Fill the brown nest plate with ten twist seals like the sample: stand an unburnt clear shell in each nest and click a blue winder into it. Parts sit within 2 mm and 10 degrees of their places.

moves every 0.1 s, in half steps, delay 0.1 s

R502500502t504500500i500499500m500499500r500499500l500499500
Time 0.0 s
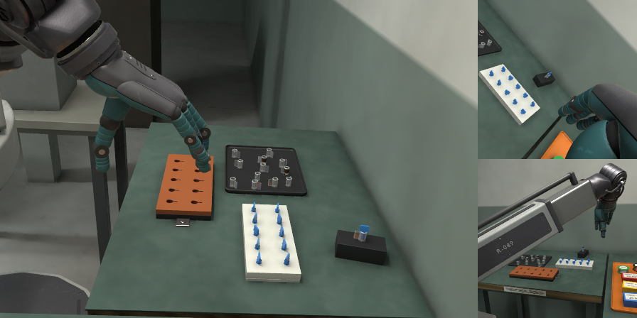C528 R479567372499600500596501527093t515490622i521603619m504605623r487605619l472601598e439527379

Rt507515500i500486504m500487501r499500499l500490505
Rt505518503i500483504m500482502r499488503l496491505
Rt502528504i501489503m499485502r497482504l495489505
Rt500525501i501487502m499482499r497482503l497485505
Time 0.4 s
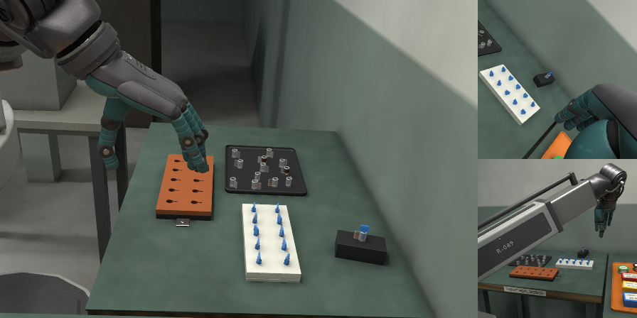C528 R479567372499600500596501527072t520504624i521590623m504592624r487600621l470593603e439527379

Rt500517500i500487501m500482498r498482502l498484504
Ri500485500m501482497r501482500l500485503
Rt500505499i499485500m501483496r502482499l502485501
R502500500t501505498i499488499m501484494r502482498l504486500
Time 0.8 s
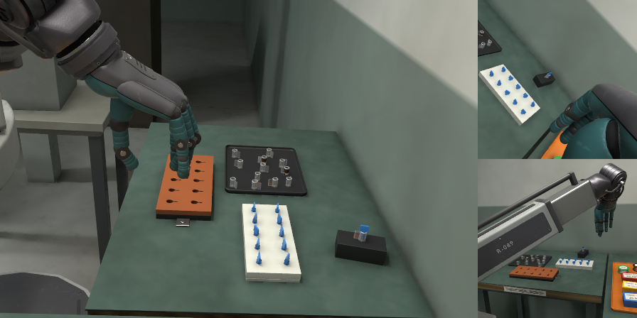C528 R479567372499600500596501527034t520524625i522575624m504571623r485576623l467576607e439527379

Rt501507498i499491500m501484494r502483496l505486499
Rm501485492r502483495l506487498
Rm500486491r502484494l506487497
Rm500486491r502484493l505487496
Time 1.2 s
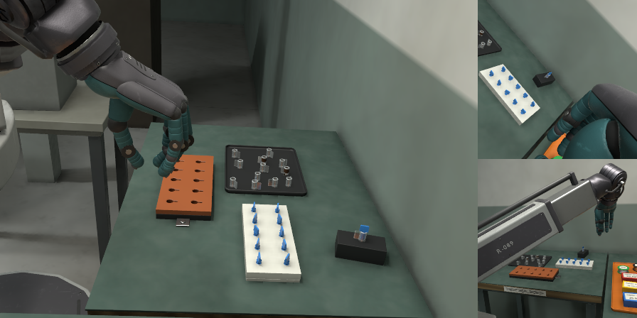C528 R479567372499600500596501527012t521531623i521565623m505552615r487555619l473558606e439527379

Rm501487490r502485492l505487495
Rm502488489r502486491l505488494
Rm500489488r502486490l505488493
R504500503m500490487r501490491l504491494
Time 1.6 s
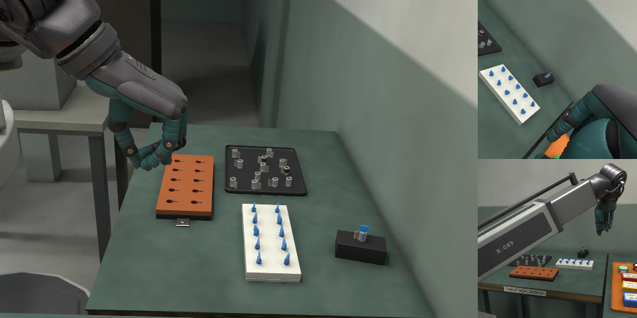C528 R479567372499600500596501527003t522532623i521564623m506536602r490536609l479543600e439527379

Rm499493488r501493492l503494494
Rm500496491r501496494l503497496
Rm500498493r501497494l503498496
Rm500500494r501497495l503497496
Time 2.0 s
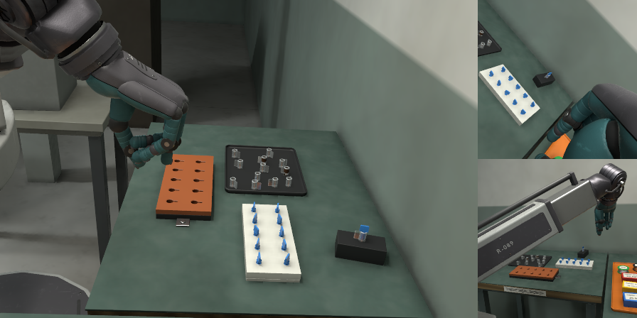C528 R479567372499600500596501527000t522532623i521564623m505527588r491528600l480535594e439527379

Rm500500494r500498495l503497496
Rm500501494r500498495l503498496
Rm500501494r500499495l503499496e498498500
Rm500501494r500499495l503499496
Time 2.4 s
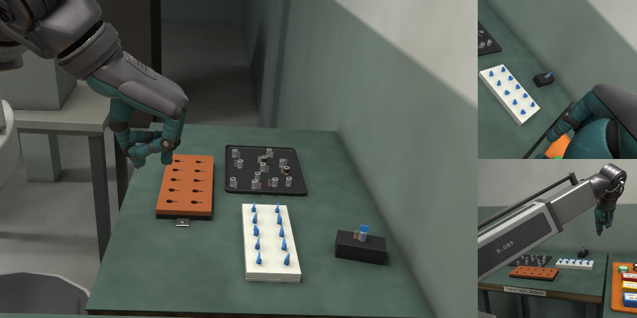C528 R479567372499600500596501527000t522532623i521564623m506527581r492525594l481531590e439527379

Rm500501494r500499495l503499496e498498500
R502502502r500499495l503498495e498498502
Rr500499495l503499495e498496502
Rr500500495l503499495e498496502
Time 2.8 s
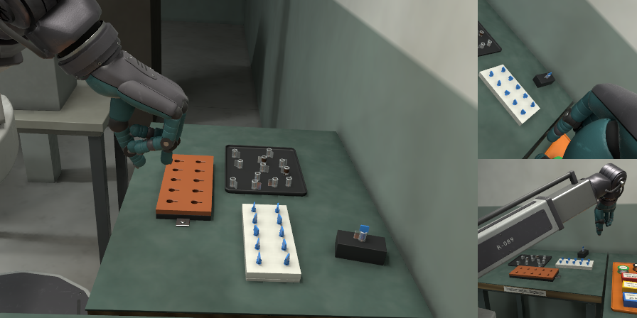C528 R479567372499600500596501527000t522532623i521564623m506529574r492524588l482530585e439527379

Rr500500495l503499495e498496500
Rr500500495l503499495e500496502
Rr499501495l502499495e498494502
Rr499501495l502499495e498494502
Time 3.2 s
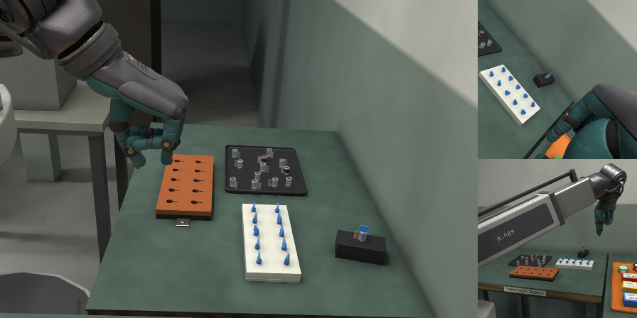C528 R479568372499600500596501527000t522532623i521564623m506529574r493523581l482528580e439526380

Rr499501495l502500495e498494502
Rr500501495l502500495e498494502
Rr500501495l502500495e500494502
Rr500501495l502500495e498492502
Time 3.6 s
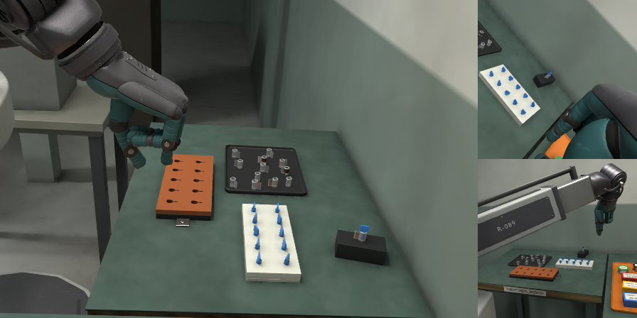C528 R479568372499600500596501527000t522532623i521564623m506529574r492524574l482528574e438525380

Rr499502495l502501495e498492502
Rl502501495e498492502
Rl502501495e498492502
Rl502501495e498492502
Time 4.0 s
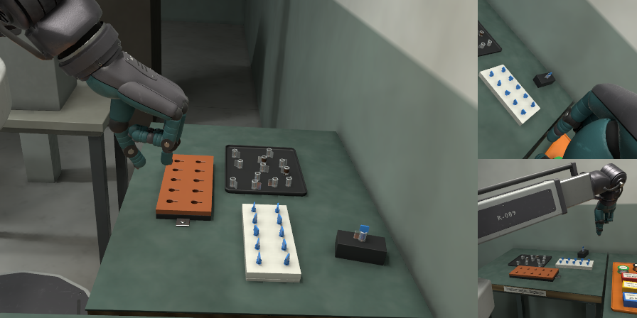C528 R479568372499600500596501527000t522532623i521564623m506529574r492526568l482528569e438523380

Re498492502
R502498500e498490502
Re500492502
Re498492502
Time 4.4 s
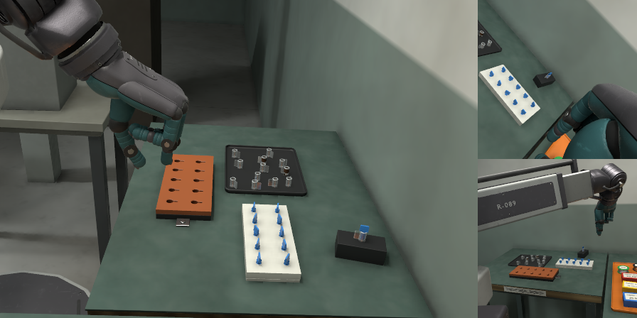C528 R479568372499600500596501527000t522532623i521564623m506529574r492526566l481529567e438521381

Re498494502
Re497492504
R502498502e500494502
hold
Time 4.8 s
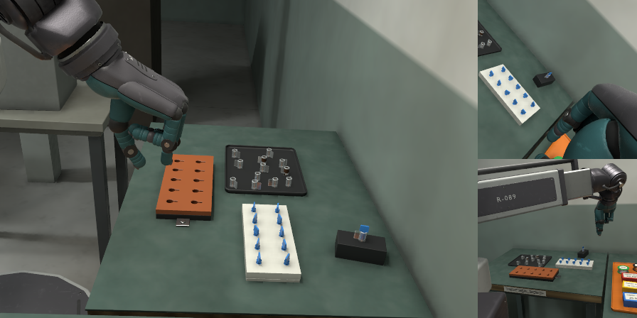C528 R479567372499600500596501527000t522532623i521564623m506529574r492526566l481529567e438520381

hold
Re500498500
hold
hold
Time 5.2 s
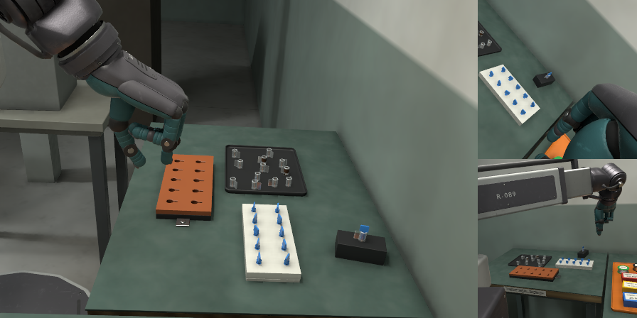C528 R479567372499600500596501527000t522532623i521564623m506529574r492526566l481529567e438520381

hold
hold
R508504512
R515510527
R527522550
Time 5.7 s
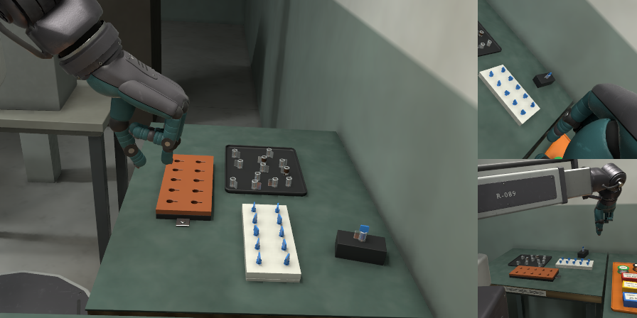C528 R480568373499600500596501527000t522532623i521564623m506529574r492526566l481529567e438520381

R539532573500498500500
R546540588
R551544595500498500500
R550548599
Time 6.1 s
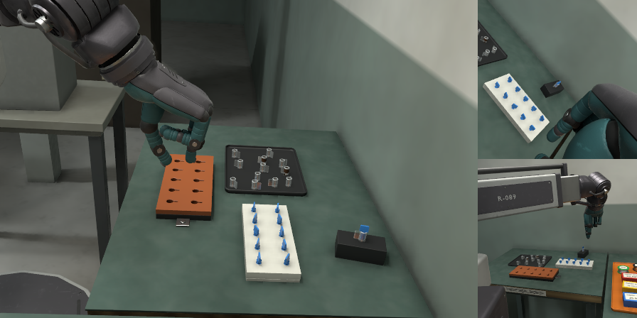C528 R487574387499600500596501528000t522532623i521564623m506529574r492526566l481529567e443525393

R552550600500498498500
R552552598500498498500
R552554598
R552554600500498498500
